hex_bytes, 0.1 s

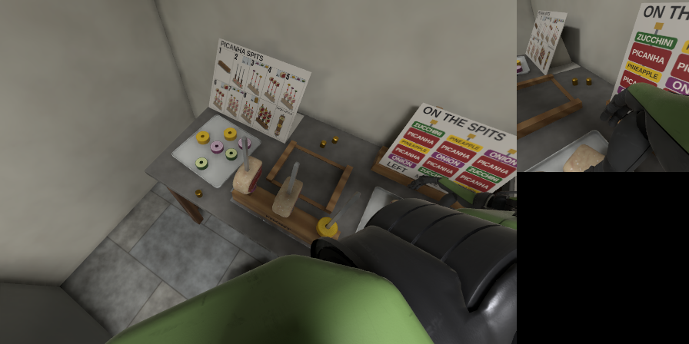R 508 668 286, -53 85 1, -5 -5 100, 70, tips 15 4 125, 21 89 125, 4 89 125, -12 90 121. Base. Camera 803, 0 87 50, 100 0 0

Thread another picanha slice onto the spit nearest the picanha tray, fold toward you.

7AA7C97EC7F97E585D44E800800800800800800800800800800800800800800800
